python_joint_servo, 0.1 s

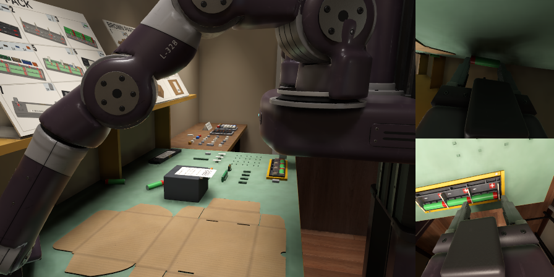R joints 83 55 39 55 0 30 -84, 115 -643 54, 0 -1 -100, 2 -100 1, 72. L joints 21 80 44 24 -89 -50 -141, 607 217 23, 61 -58 -54, 69 73 -1, 64. Torso joints 805. Base. Camera 95 670 384, 24 -95 -21, -97 -25 1
right.servo_j([1.453, 0.959, 0.684, 0.962, 0.004, 0.525, -1.472])
right.gripper.move(0.072)
left.servo_j([0.368, 1.402, 0.768, 0.417, -1.545, -0.865, -2.456])
left.gripper.move(0.064)
torso.move(0.805)
base.move(0.000, 0.000, 0.000)

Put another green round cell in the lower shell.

right.servo_j([1.454, 0.959, 0.684, 0.962, 0.005, 0.525, -1.473])
left.servo_j([0.368, 1.325, 0.813, 0.457, -1.539, -0.862, -2.445])
left.gripper.move(0.054)
